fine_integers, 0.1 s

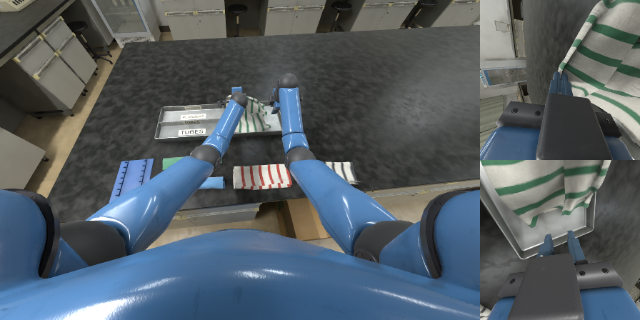R 762 -180 887, 39 4 -92, 92 8 39, 30. L 851 21 902, 85 7 -52, -52 -5 -85, 2. Base. Head 0 60. Camera 97 0 1489, 50 0 -87, 0 -100 0
76206,-18021,88673,19171,20948,4297,3041,85138,2091,90155,-16597,15135,-8577,229,0,0,0,7,10458

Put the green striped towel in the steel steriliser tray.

74576,-18516,87574,19851,21679,3097,3541,85265,2087,90295,-16541,15079,-8635,322,-1,0,0,12,10458
